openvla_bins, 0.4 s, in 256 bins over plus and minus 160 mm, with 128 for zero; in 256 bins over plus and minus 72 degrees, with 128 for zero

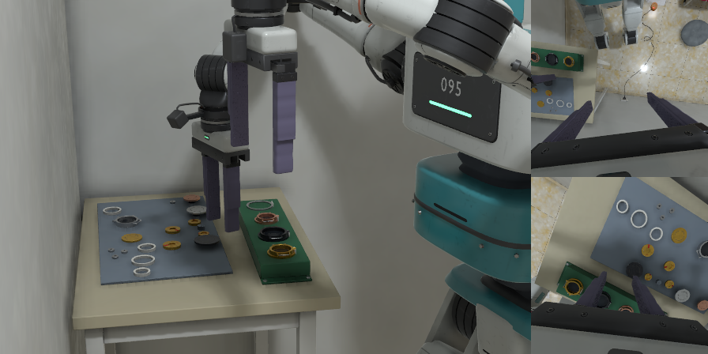R -76 73 1560, 2 95 30, -50 -25 83, 60. L -7 -36 1175, 1 95 31, 42 28 -87, 128. Base. Camera 1414, -1 -95 -31

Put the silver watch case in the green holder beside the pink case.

65 122 173 128 100 119 119 128 128 128 128 128 128 255 128 128 128
